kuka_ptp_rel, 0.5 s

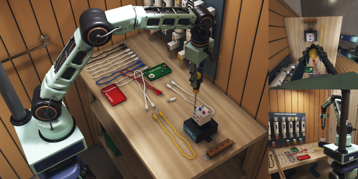R joints 23 34 8 71 -4 76 -119, 575 -178 1168, 0 0 -100, -97 -24 0, 28. Torso joints 444. Base. Camera -28 -877 2037, 30 64 -70, 86 -50 -9

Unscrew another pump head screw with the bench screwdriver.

PTP_REL {A1 -6.79, A2 0.00, A3 -11.18, A4 -0.07, A5 6.60, A6 -0.30, A7 55.61}
GRIP(0.0)
